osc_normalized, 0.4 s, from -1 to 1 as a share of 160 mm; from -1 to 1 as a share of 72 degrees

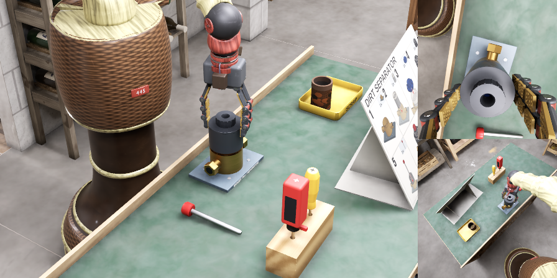R 691 6 137, 0 0 -100, 77 64 0, 84. Camera 1897 -740 1102, -71 41 -58, 52 85 -3

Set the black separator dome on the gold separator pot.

[0.000, 0.001, -0.004, 0.001, -0.005, -0.668, -0.06]
